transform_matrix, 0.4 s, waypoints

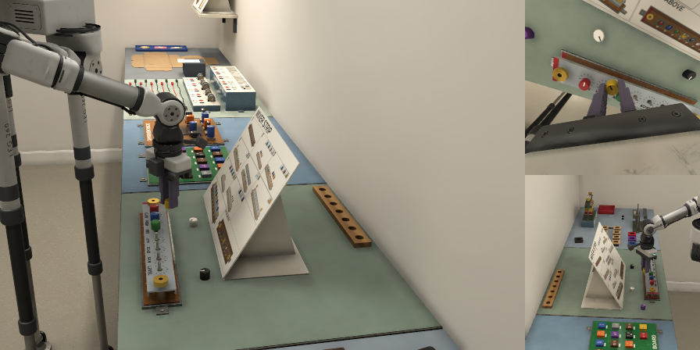R 563 -132 100, -1 1 -100, 91 -42 -1, 21. Base. Camera 1119 -1194 670, -27 88 -39, 95 31 4
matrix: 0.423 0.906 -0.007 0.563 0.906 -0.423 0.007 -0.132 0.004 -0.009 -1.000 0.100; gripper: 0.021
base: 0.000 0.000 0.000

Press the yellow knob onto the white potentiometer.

matrix: 0.865 0.502 -0.004 0.569 0.502 -0.865 0.011 -0.180 0.002 -0.012 -1.000 0.099; gripper: 0.000
